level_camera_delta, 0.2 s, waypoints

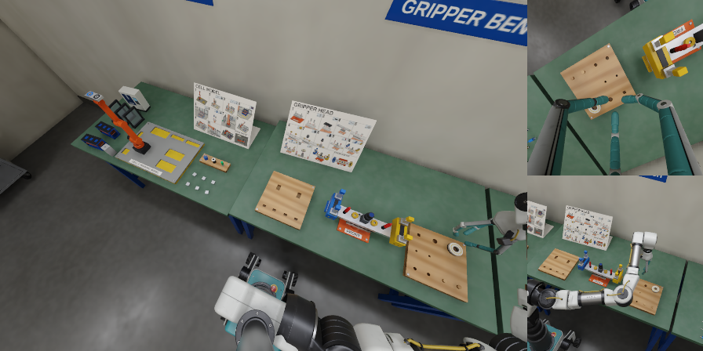R 722 737 138, 0 100 -2, -12 2 99, 29, tips 0 -21 199, 18 11 199, -18 10 199. Base. Camera 972, -1 88 47, 100 1 0

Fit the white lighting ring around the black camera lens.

R498498500500500500499t500500500i500500500m500500500 B514465501
